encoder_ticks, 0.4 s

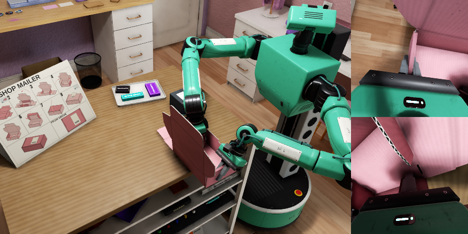R joints 100 5 -103 72 -65 78 -105, 606 96 884, -16 15 -98, -21 -97 -11, 0. L joints 86 58 -86 114 57 -77 67, 643 298 896, 55 7 -83, 13 -99 0, 9. Torso joints 516. Base. Camera 1169 932 1864, -35 -68 -64, -90 44 3
3181,2100,881,2869,1305,2935,854,0,3030,2705,1069,3344,2702,1174,2809,9,516,0,0,2048

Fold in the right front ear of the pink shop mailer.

3187,2084,880,2898,1305,2917,896,0,3029,2705,1070,3344,2702,1176,2810,6,516,0,0,2048
